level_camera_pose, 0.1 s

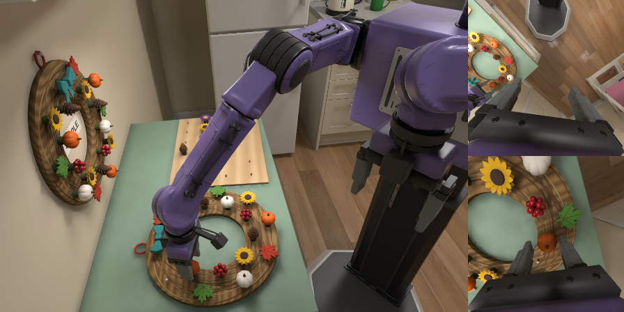R -135 673 409, 1 100 1, -17 1 -99, 52. L 224 377 327, 0 100 0, 67 0 -74, 94. Base. Camera 738, -3 64 77, 100 5 0
R466668352501600501483501401052 L556594332500600500567500426094 B500500500

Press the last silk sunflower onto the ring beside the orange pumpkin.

R466659361501600501481501402052
